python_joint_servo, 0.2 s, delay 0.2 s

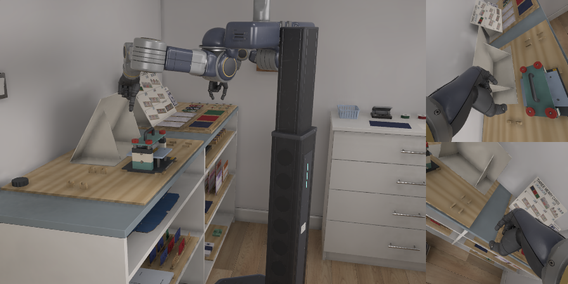R joints 95 74 -81 123 77 -69 6, 388 -299 213, -1 -1 -100, 94 34 -1, 17, tips 15 25 124, 15 69 125, 6 43 74, -10 40 66, -22 39 60. L joints 77 99 -88 114 98 -50 -12, 446 235 249, 11 11 -99, -68 73 0, 37, tips 15 -12 125, 14 -84 126, 6 -43 74, -10 -40 66, -21 -39 59. Torso joints 651. Base. Camera -665 1453 569, 50 -82 -27, -85 -53 1
right.servo_j([1.656, 1.297, -1.416, 2.153, 1.351, -1.212, 0.107])
right.gripper.move(0.017)
right.move_thumb(0.015, 0.025, 0.124)
right.move_index(0.015, 0.069, 0.125)
right.move_middle(0.006, 0.043, 0.074)
right.move_ring(-0.010, 0.040, 0.066)
right.move_little(-0.022, 0.039, 0.060)
left.servo_j([1.341, 1.735, -1.532, 1.991, 1.710, -0.880, -0.217])
left.gripper.move(0.037)
left.move_thumb(0.015, -0.012, 0.125)
left.move_index(0.014, -0.084, 0.126)
left.move_middle(0.006, -0.043, 0.074)
left.move_ring(-0.010, -0.040, 0.066)
left.move_little(-0.021, -0.039, 0.059)
torso.move(0.651)
base.move(0.000, 0.000, 0.000)

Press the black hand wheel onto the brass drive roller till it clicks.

right.servo_j([1.658, 1.288, -1.431, 2.152, 1.337, -1.205, 0.104])
right.gripper.move(0.016)
right.move_thumb(0.014, 0.024, 0.124)
right.move_middle(0.007, 0.043, 0.074)
right.move_little(-0.021, 0.039, 0.060)
left.servo_j([1.455, 1.617, -1.731, 1.913, 1.456, -0.729, -0.244])
left.gripper.move(0.041)
left.move_thumb(0.015, -0.008, 0.125)
left.move_index(0.014, -0.086, 0.126)
left.move_middle(0.006, -0.044, 0.074)
torso.move(0.655)
